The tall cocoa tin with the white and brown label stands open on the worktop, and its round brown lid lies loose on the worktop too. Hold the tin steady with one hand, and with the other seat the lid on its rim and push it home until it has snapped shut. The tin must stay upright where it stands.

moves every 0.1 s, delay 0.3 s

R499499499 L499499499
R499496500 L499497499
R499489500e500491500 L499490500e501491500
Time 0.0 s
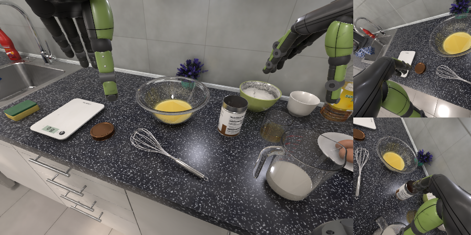C539 R553534317500600499459501591096t515488623i521606624m504606625r487607622l472604602e621527270 L475527308500600500541500409096t515512623i521394624m504394625r487393622l472396602e417499255

R499481499e500483500 L499481500e501482500
R498476499e500478500 L499475499e502478500
R498476500e499478499 L499476499e502479500
R499479500e500481500 L499479500e501480501
R499481499e501483502 L499482500e500480501
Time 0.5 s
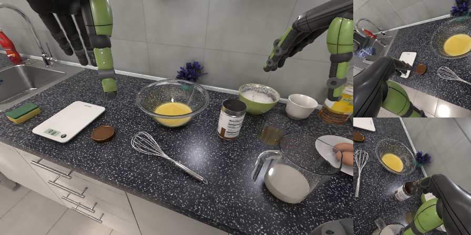C539 R553533317500600499459501591096t515488623i521606624m504606625r487607622l472604602e621526269 L475526308500600500541500409096t515512623i521394624m504394625r487393622l472396602e418498254

R499487499e502489504 L499488499e498483501
hold
hold
hold
hold
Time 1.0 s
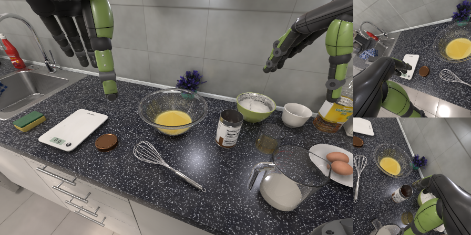C539 R553535317500600499459501591096t515488623i521606624m504606625r487607622l472604602e621528270 L475528308499600500541500409096t515512623i521394624m504394625r487393622l472396602e417499254

hold
R497505503499500504500 L492507497499500499500e493500495
R494512509498499508500 L484517495498499498500e485501490
R490518513498499513500 L479527493497499497500e478507491
R487521515497499515500 L478534492496499497500
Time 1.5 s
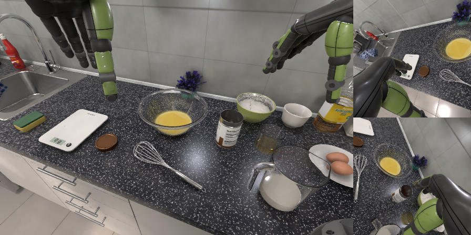C539 R553535318498600499459500591096t515488623i521606624m504606625r487607622l472604602e621529271 L474529308500600499541499409096t515512623i521394624m504394625r487393622l472396602e416499254

R485519513497498514500e485567561 L482535492496499497500
R484514510497499512500e473563562 L487531493496499498500
R485514509497500511500 L489529493497499498500
R477515509498501506500e485524520 L490534491497499498500
R468516509498503501500e496496506 L491538489497499498500
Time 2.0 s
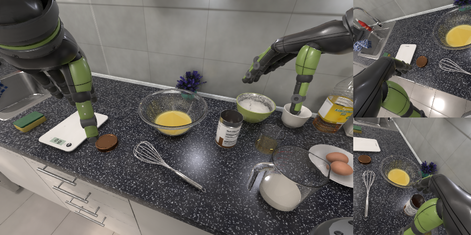C539 R545545324473596493457494590096t515488623i521606624m504606625r487607622l472604602e616559296 L465546303505600493542491410096t515512623i521394624m504394625r487393622l472396602e404505251

R468512505499504498500e496484507 L493533490497500498500
R474507503499503496500e489488516 L496524493
R477504503499503496500 L498519495499500499500
R478503502499503496500 L498519496499499499500
R477504501500503495500e472495526 L498520495498499499500
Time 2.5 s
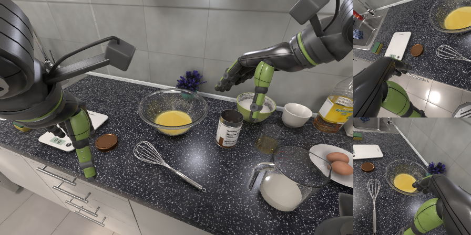C539 R531553329470595491461497592096t515488623i521606624m504606625r487607622l472604602e610561306 L461564300509599488543485411096t515512623i521394624m504394625r487393622l472396602e397513252

R465503500500504493500e463484530 L498527493498499499500e494517508
R451502498499505491500e450472535 L499535490498500498500e493522509
R444503500499506489500e445465531 L498533492498500498500e495517507
R443505502499507489500e447462522 L499523494
R447508504499507489500e449463514 L500512496
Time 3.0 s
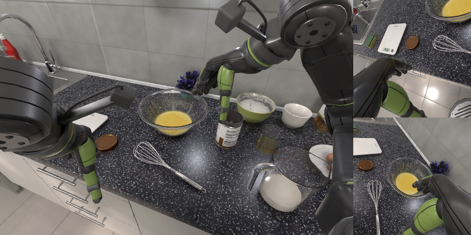C539 R513555330481598491468503595096t515488623i521606624m504606625r487607622l472604602e589554323 L461578296511598484543481412096t515512623i521394624m504394625r487393622l472396602e394521255

R449511507499506490500e451467508 L501503497500500500500
R450514510500502494500e459470502
R452517514501497498500e468482500
R455519517502495501500e469498503
R456522519502495502500e468509505
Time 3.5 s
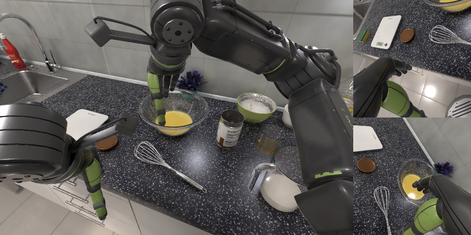C539 R485561334500600491479509597096t515488623i521606624m504606625r487607622l472604602e562535330 L461585295512598483543479412096t515512623i521394624m504394625r487393622l472396602e394524256

R458524521502496501500
R460527522502496501500
R461529522502495501500
R463530522502495501500
R465532521502496501500
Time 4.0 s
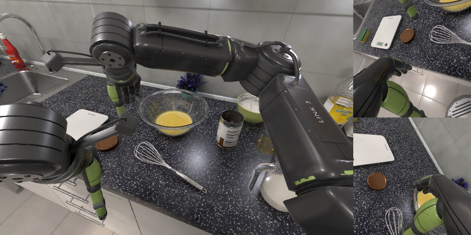C539 R461573345501600494472506596096t515488623i521606624m504606625r487607622l472604602e544537331 L461585295512598483543480412096t515512623i521394624m504394625r487393622l472396602e394524256

R466534519502496502500
R468536517502495502500 L501499499
R471538515502495501500
R479533510502496501500
R487525506501497501500
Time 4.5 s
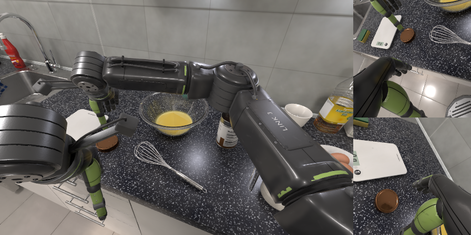C539 R441591356501600498463502593096t515488623i521606624m504606625r487607622l472604602e528548330 L461585295512598483543480412096t515512623i521394624m504394625r487393622l472396602e394524256

R495513503
R500504500500499501500
R501500499
hold
hold
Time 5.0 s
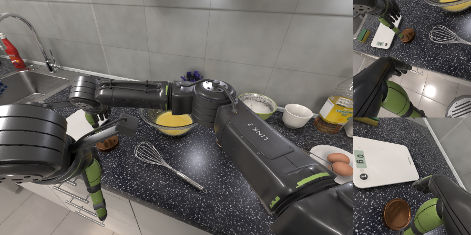C539 R434602359501600500459500591096t515488623i521606624m504606625r487607622l472604602e522554329 L461585295512598483543480412096t515512623i521394624m504394625r487393622l472396602e394524256

hold
R502499499 L501499499
R502498499
L502498499
hold
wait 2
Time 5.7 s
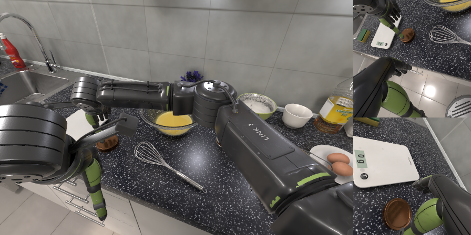C539 R435602359500600500459500591096t515488623i521606624m504606625r487607622l472604602e522554329 L461585295512598483543479412096t515512623i521394624m504394625r487393622l472396602e394524256

R502510499t500504501i500498501m500499500r500497500l500498501
R502521499t500519504i500490503m500494501
R502527500t500508502i500496501m500498500
R502529500t500498500i500499500m500498500r500499500
R502526499t500491498i500504499
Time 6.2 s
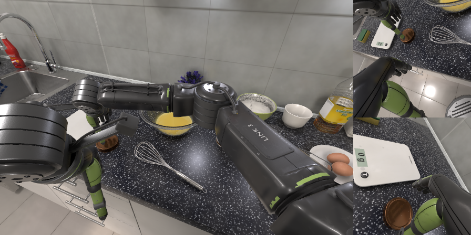C539 R435606359500600500459500591096t515493624i521603625m504605625r488604622l472603603e522557329 L462585295512598483543480412096t515512623i521394624m504394625r487393622l472396602e395524256

R501519499
R501509499
R501502499
hold
hold
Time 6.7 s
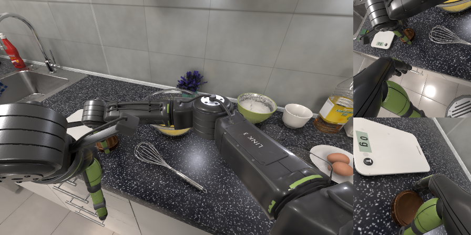C539 R435619359500600500459500591096t515491624i521603625m504603626r488603622l472602603e522564328 L462585295512598483543480412096t515512623i521394624m504394625r487393622l472396602e395524256

Rt500506500i500496500m500496499r500495500l500499501
Rm500496499
Rt500505500i500495500m500495500r500495500
Rt500505500i500496500m500494501r500495500l500497501
Rt500506500i500495500m500494501r500495500l500497502
Ri500495500m500495500r500495500
Rt500501500i500496500m500501500r500495500l500501500
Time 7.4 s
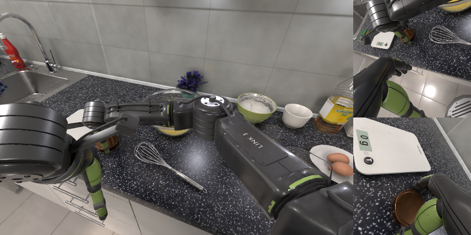C539 R435619360500600500459500591086t515497624i521598625m504598625r488598622l472601604e522564328 L462585295512598483543480412096t515512623i521394624m504394625r487393622l472396602e395524256

Rt500518501i500493501m500496500l501493503
Rt502537498i499484501m500491500
Rt503551491i499476500m500486499
Rt503547491i499474500m500485499r500493500
Ri499472500m501484499
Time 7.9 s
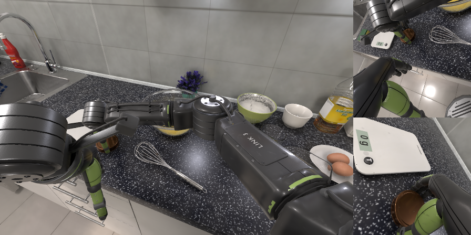C539 R435619360500600500459500591079t515501624i521594625m504596625r488591622l472596607e522564329 L462585295512598483543480412096t515512623i521394624m504394625r487393622l472396602e395524256

Ri499472499m501483499l500499500
Rr501492500
R501493499e500495500
R503482499500501500500e501488501
R506468500501502499500e503482502
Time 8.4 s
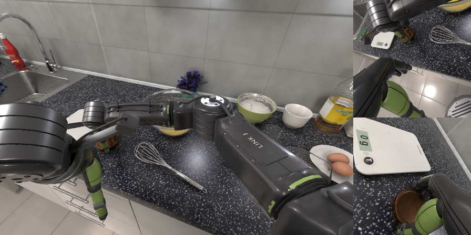C539 R435619360500600500459500591077t516504625i521595625m504596625r487591622l473591608e522564328 L462585295512598483543480412096t515512623i521394624m504394625r487393622l472396602e395524256

R508457500501503498500t501547491e502477502
R512449499500503498500e504472501 L505500501501499498500
R515447499500503498500e507471501 L513500505504497496500
R522453499501503497500 L522503510508496493500
R528452500501503497500 L530502515511495490500
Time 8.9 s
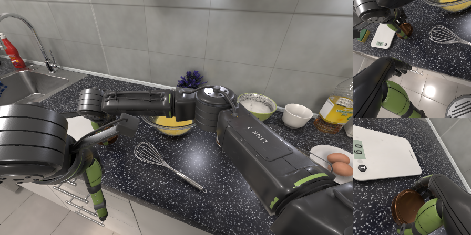C539 R438603360502600501462500592076t516503625i521594625m504595625r487590622l473591608e524553329 L462585295512598483544480412096t515512623i521394624m504394625r487393622l472396602e395524256

R536462500500503496500 L534506517512494489500
R542468501500503497500 L535505517513493488500
R547475501501503497500 L536506517513493487500
R550482500501503497500t500547491e540490502 L536506517513493488500e521512523
R552489500500503497500e543493501 L535506517513493488500e525512522
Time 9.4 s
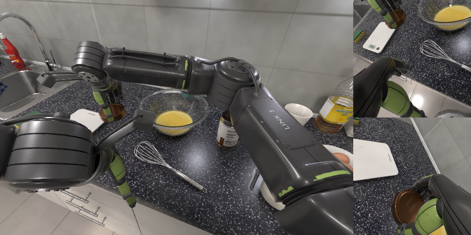C539 R453579360507600502467501595076t516503625i521594625m504595625r487590622l473591608e536541331 L476587303529596502549487414096t515512623i521394624m504394625r487393622l472396602e402527265

R553496500500503497500e544499499 L535506517513493488500
R553499501501503498500e545503497 L535507518513494488500e527527523
R553500500500503498500e545504495 L535507518514494488500e526542523
R551500500500503497500e543504492 L533507518514493488500e526552520
R551500500500503497500 L532509518513493487500e526556516
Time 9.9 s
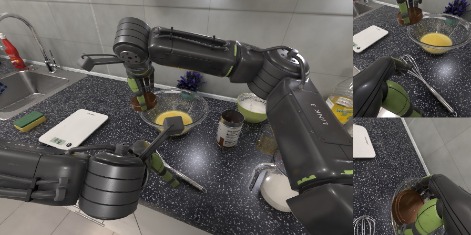C539 R480572361512599503473500596076t515503625i521594625m504595625r487590622l473591608e560539331 L496590314548583529558495419096t515512623i521394624m504394625r487393622l472396602e416537278

R551499500500502497500 L530510519513493487500e527557509
R552499500501503497500 L530511521514493488500e529555505
R552500500501503497500 L529513522514493488500e530554500
R552500499500502497500 L528514522513493488500e530553495
R550497500501502498500 L526514522513494488500e530549490
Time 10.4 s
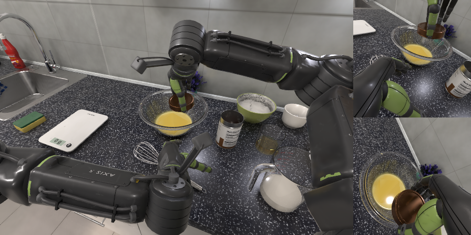C539 R510574361516599503478500597076t515503625i521594625m504595625r487590622l473591608e584542324 L515596327560560554567500426096t515512623i521394624m504394625r487393622l472396602e431567286

R548499500501503498500 L524516523513494488500e531547486
R541499500500503498500 L520514521511494490500e529539485
R531499499500502498500 L515511516508496493500e525530486
R519499499 L508507509505498495500e516519489
L501503503503499498500
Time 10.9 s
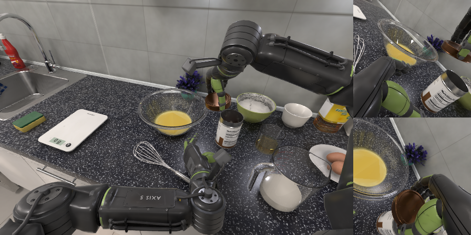C539 R537573362520598504483500599076t515503625i521594625m504595625r487590622l473591608e603547311 L530602341562531572576500435096t515512623i521394624m504394625r487393622l472396602e447591280

R500499499500500499500
hold
hold
hold
R500498498
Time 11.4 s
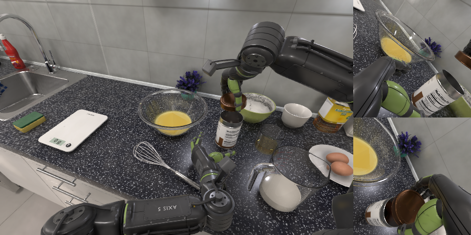C539 R544574362521598503484500599076t515503625i521594625m504595625r487590622l473591608e606548308 L533605345561522576578500437096t515512623i521394624m504394625r487393622l472396602e450597277

R498498497
L499498499
hold
hold
R500498499
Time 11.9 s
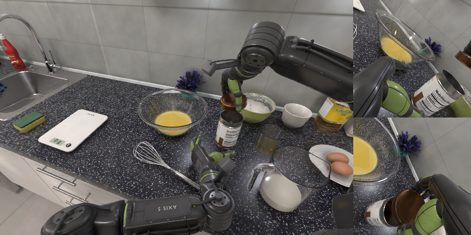C539 R544574362521598503484500599076t515503625i521594625m504595625r487590622l473591608e606548309 L533605345561522576578500437096t515512623i521394624m504394625r487393622l472396602e450597278

L500499500r500504500l500502501
L504501509500504500500t500489503i500506502m500503501e502504498
L508503519500508500500t500497501i500503501m500503500r500503500e503507496
L510505524500511500500t500483504i500509503m500506501e503508495
L512504524499513500500t500503499i500499499m500501499e504508495
L513503522500515500500e503503498
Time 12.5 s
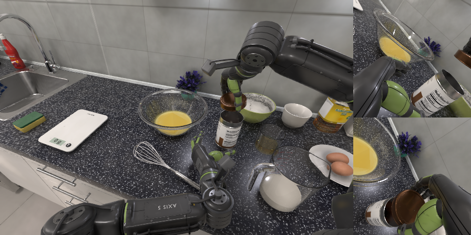C539 R544574362521598503484500599076t515503625i521594625m504595625r487590622l473591608e606547309 L535605348564522573575500434096t515508624i521397625m504395626r488397622l472398603e451598277

L515502520500517500500
L515500518500518500500e500483510
L513499514500517500500e501481511
L511499510500513500500e504485508
L508499506500509500500
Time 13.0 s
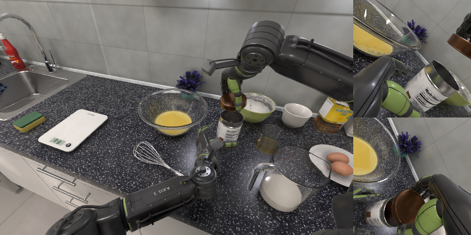C539 R544573362521598503484500599076t515503625i521594625m504595625r487590622l473591608e606547309 L543607360582523553555500416094t515508624i521402626m504397625r488397622l472398603e452596278

L504498502500505500500
L500498499500502500500
hold
L499499499
hold
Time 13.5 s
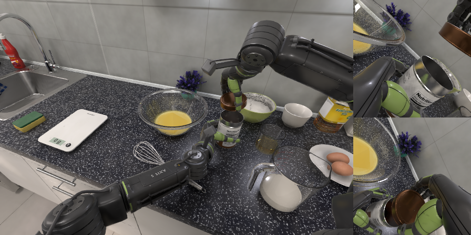C539 R544573362521598503484500599076t515503625i521594625m504595625r487590622l473591608e606547308 L548607364590522537538500408095t515509624i521402626m504397625r488397622l472398603e452592280

Rt500546491m501484499r502493500 Lt500493500i500499499m500506500r500505500l500501501
Li500499499
Lt500494500i500499499m500506500r500505500
Lt500494500i500497498m500506500r500505500l500503501
Lt500493500m500506500r500505500l500503502
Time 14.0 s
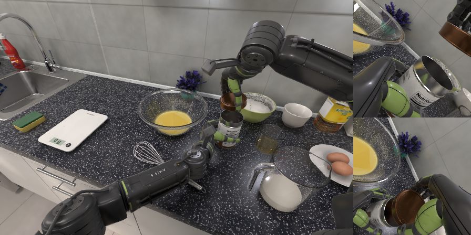C539 R544573362521598503484500599077t514503625i521594625m504596625r488590622l473591608e606547308 L548607364590522537538500408086t515504624i521404627m504401625r488401622l472398604e452592280

Lt500493500m500506500r500505500
Lt500499501i500492498m500506501r500505500l500499500
Lm500505501r500505500l500501500
Lt500490500i500497499m500502500r499500500l501505502
Rt503546491i498473499r501493500 Lt501470497i500510502m500505499r500498500
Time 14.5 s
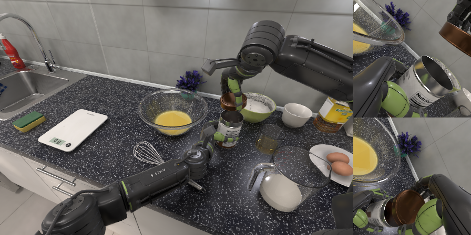C539 R544573362521598503484500599077t514503625i521594625m504596625r488591622l473591608e606547308 L548607364590522537538500408078t515498624i521403627m504409625r488408622l472401605e452592280

Lt503453492i500521504m500510499
Lt502455490i500522503m500517498r501508500
Lt502456489i500522502m500522497r501511500l500503501
Li499523502
Li499519501r500510500
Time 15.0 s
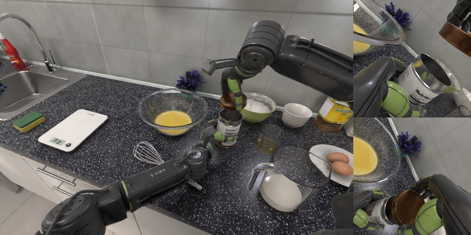C539 R544573362521598503484500599077t514503625i521594625m504595625r488590622l473591608e606547308 L548607364590522537538500408072t516492625i521403627m504406625r487407621l473406607e452592280

Lt502454488
hold
hold
hold
R500511501
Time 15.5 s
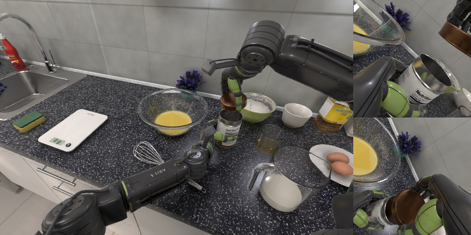C539 R544573362521598503484500599077t514503625i521594625m504595625r488590622l473591608e606547308 L548607364590522537538500408070t516492625i520407627m503408625r487409621l473409608e452592280

R500524503499500501500
R499527503498500501500
R499523502 Lt500455489r501510500
R500514500
R501506499t504546491r500493500
R503501499500500500500
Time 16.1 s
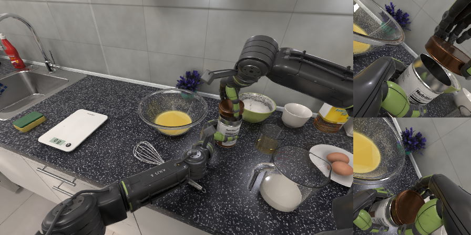C539 R544583364521598501484502599077t514503625i521594625m504595625r488590622l473591608e607551308 L548607364590522537538500408070t517492625i520407627m503408625r487409621l473409608e452592280

R505500499
R505500499
R504500499 Lt499455488m501520497
R503500499500500501500
R502501499499500504500
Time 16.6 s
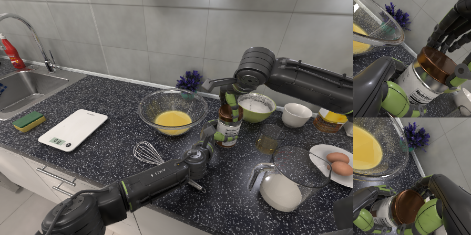C539 R546586364521598501484502599077t516503625i521594625m504595625r487590622l473591608e608552306 L548607364590522537538500408070t516492625i520407627m503408625r487409621l473409608e453592280

R502501499499501508500t499546491r501494500 Li500516502
R503501500499501511500
R502502500498500512500
R500503499498500511500
R499501499499500507500
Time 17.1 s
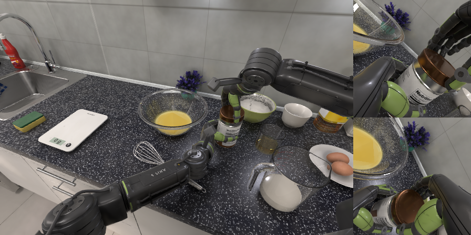C539 R547588364512599500484502599076t517503625i521594625m504595626r487589622l473591608e612553302 L548607364590522537538500407071t515493624i521406627m504408625r487409621l473409608e453592280

hold
hold
hold
hold
R499501498
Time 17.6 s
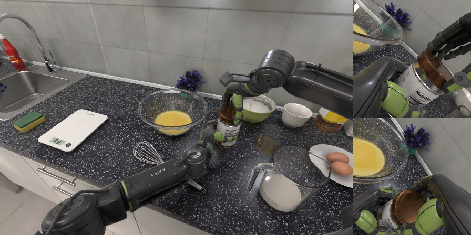C539 R547589364499600497484503599077t516503625i521594625m504595626r487589622l473591608e614554299 L548607364590522537538500408071t515493624i521406627m504408625r487409621l473409608e452592280

R499504498
R500507499
R500508499
R500509499t500547491r502493500
R500511499
Rm501486499r502495500
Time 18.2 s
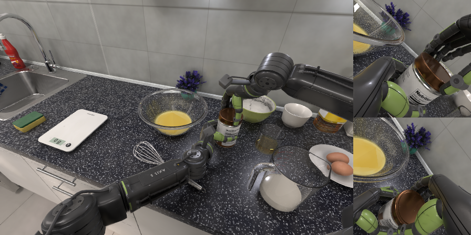C539 R547591365499600498484502599077t515502625i521594625m504595625r487589622l473591608e614554299 L548607364590522537538500408071t515493624i521406627m504408625r487409621l473409608e452592280

Rt503549491i500475500r500496500
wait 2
R500504500
R500499500
R499497499
R499496499
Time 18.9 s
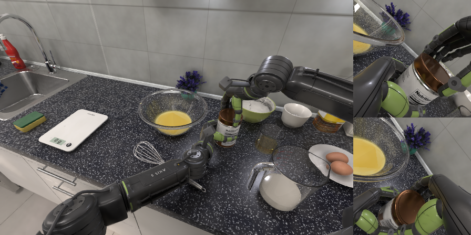C539 R547591365498600499484501599076t515502624i522593626m504595625r487589621l473591608e614554299 L548607365590522537538500408071t514493624i521406627m504408625r487408621l473409608e453592281

Rm500486499r501494500
R499496498
hold
hold
R499499499t502537495i499480500m500489499r501495500l500499501 Lt500465494i500513502m501515499r501508501
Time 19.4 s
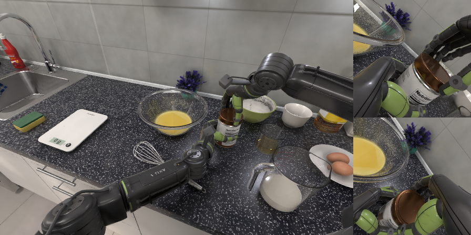C539 R547590364499600497484503599076t515503625i522594626m504595625r487590621l473591608e614554299 L548607364590522537538500408071t515493624i521406627m504408625r487409621l473409608e452592280

R499501499t500513500i500493501m500496500r500498500l500500501 Lt499488500i500504501m500505500r500503500
Rt500499500i500501500m500501500r500501500l500501500 Lt500501500i500499500m500499500r500499500l500499500
Rt500497500i500503500m500503500r500504500l500503499 Lt500503500i500499500m500497500r500497500l501499500
R500500499t500496500i500505500m500505500r500506500l500506498 Lt500504500i500499500m500495500r500494500l500497499
Rt500485497i500511498m500511500r500514500l500514493 Lt500520498i500495499m500486500r500485500l500489495
Rt500485497m500509500 Li500493498m500489500r500491500l500492496
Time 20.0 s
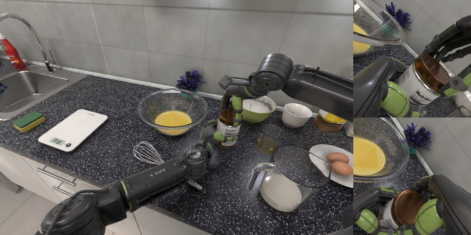C539 R547591364499600498484502599080t515500624i522595626m504596625r487590621l473591609e614554299 L548607364590522537538500408076t515496624i521403627m504407625r487408621l473408608e452592280

Rt500490498i500505499r501508500l499508496 Lt500510499i500492498m500495500r500495500l499492496
Rt500499500r501504500l499503498 Lt500499500i500495498
R499497498m501500500 L498498498500499500500t500496502
R499487498t500503501 L496498496500496500500t500497501
R499474498 L493499492500493500500e501511494
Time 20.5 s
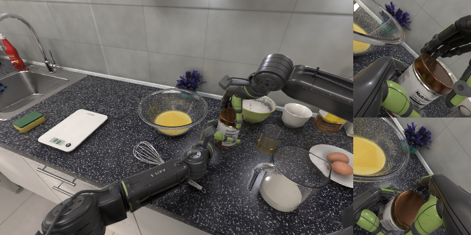C539 R547591364499600497484503599096t515485622i522606624m503607625r487605622l472604603e614554299 L548607364590522537538500408096t515514622i521396625m504395626r487396622l473400605e452592280

R500462496 L489499488500489500500i500497499e501519489
R500456493 L486498486501486500500i500498500
R501455488 L486497483501484500500
R502457484 L485496480500483500500e503510493
R502466484 L485496474500483499500e502506496
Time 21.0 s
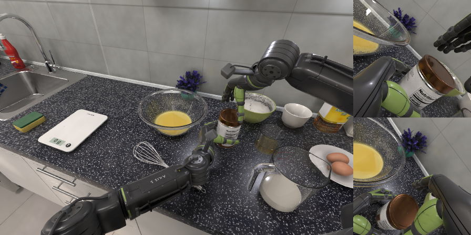C539 R547579363499600497484502599096t515488623i522605624m504607625r488607622l473602604e613552301 L544607361584523549550500413096t515510624i521398626m504396626r487396622l472399604e451599276

R501477487 L484495470501484499500e503507495
R500488492 L484490469501487500500e502512491
L484485470500490500500e501516488
L486483477e498511491
L490484485
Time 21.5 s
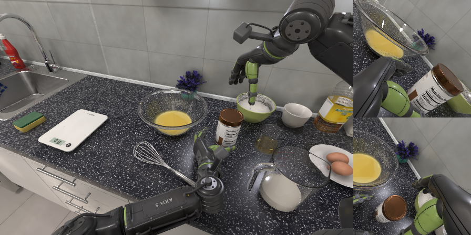C539 R548561357499600498484502599096t515488623i522605624m504607625r488607622l473602604e611549302 L535605349566522572574500433096t515510624i521397625m504396626r487396622l472399604e451605272

L494490493
hold
hold
hold
hold
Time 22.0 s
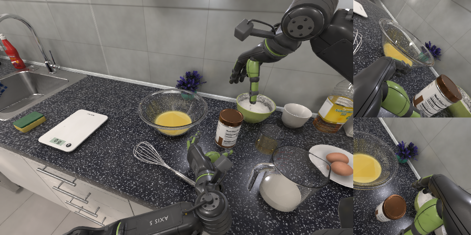C539 R548561357499600497484503599096t515488623i522605624m504607625r488607622l473602604e611549302 L529599341561523576578500437096t515510624i521397625m504396626r487396622l472399604e449608270

hold
hold
L500499498
hold
hold
